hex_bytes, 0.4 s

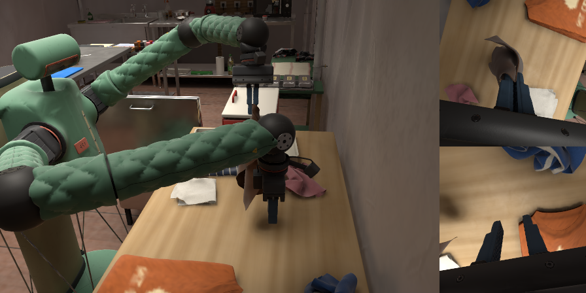R 102 532 681, 0 100 0, -10 0 -99, 30. L 76 368 930, -4 93 -37, -100 0 10, 3. Base. Camera 746, -2 46 89, 100 4 0

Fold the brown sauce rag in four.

800800800800800800B9E800800800800800800F37800800800
